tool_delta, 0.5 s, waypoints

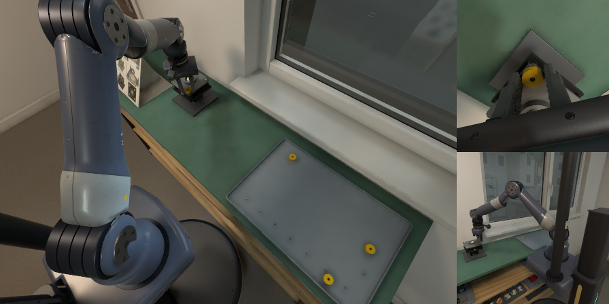R -198 569 631, 0 100 0, -98 0 -21, 31. Base. Camera 691, -6 86 51, 100 7 0

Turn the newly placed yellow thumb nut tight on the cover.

R501500500500500417499 B500500500
